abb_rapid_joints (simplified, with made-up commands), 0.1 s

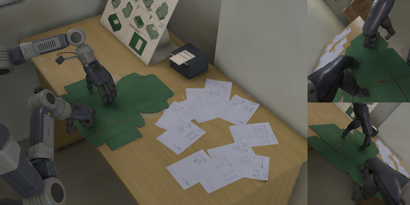R joints 37 28 -92 109 -5 -83 56, 422 -25 -3, 6 1 -100, 99 9 6, 28, tips 16 17 107, 16 77 107, 6 44 74, -10 40 66, -22 40 60. L joints 23 47 -49 69 65 -80 -58, 539 72 17, 1 -1 -100, -17 98 -1, 84, tips 15 3 124, 21 -97 125, 4 -96 125, -12 -97 122, -28 -97 106. Torso joints 493. Base. Camera 65 -1042 1060, 41 62 -67, 84 -55 0
T_ROB_R: MoveAbsJ [37.0,28.2,-92.0,108.8,-4.6,-82.9,56.1], v10, fine, tool0;
T_ROB_R: g_MoveTo 28.4;
T_ROB_R: Set_thumb [15.7,16.7,107.1];
T_ROB_R: Set_index [16.4,76.6,106.6];
T_ROB_R: Set_middle [5.7,43.6,74.3];
T_ROB_R: Set_ring [-9.9,40.5,66.0];
T_ROB_R: Set_little [-21.6,39.6,59.6];
T_ROB_L: MoveAbsJ [23.4,46.6,-48.6,68.6,65.2,-80.4,-57.8], v10, fine, tool0;
T_ROB_L: g_MoveTo 84.1;
T_ROB_L: Set_thumb [15.0,2.9,124.5];
T_ROB_L: Set_index [21.0,-96.6,125.1];
T_ROB_L: Set_middle [4.5,-95.7,125.3];
T_ROB_L: Set_ring [-12.4,-96.9,121.6];
T_ROB_L: Set_little [-28.2,-96.8,105.7];
Set_torso [492.6];
Set_base [0.0,0.0,0.0];

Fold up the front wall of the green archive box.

T_ROB_R: MoveAbsJ [35.6,28.9,-90.2,107.3,-3.5,-82.0,55.7], v80, fine, tool0;
T_ROB_R: g_MoveTo 29.0;
T_ROB_R: Set_thumb [15.6,16.5,107.1];
T_ROB_R: Set_index [16.1,77.7,107.3];
T_ROB_R: Set_ring [-9.9,40.7,66.0];
T_ROB_R: Set_little [-21.3,39.7,59.8];
T_ROB_L: MoveAbsJ [22.8,46.8,-49.2,67.1,64.3,-80.4,-57.5], v60, fine, tool0;
T_ROB_L: g_MoveTo 84.9;
T_ROB_L: Set_thumb [15.3,2.3,124.0];
T_ROB_L: Set_index [21.0,-97.3,125.0];
T_ROB_L: Set_middle [2.5,-97.8,127.3];
T_ROB_L: Set_ring [-12.5,-97.1,121.6];
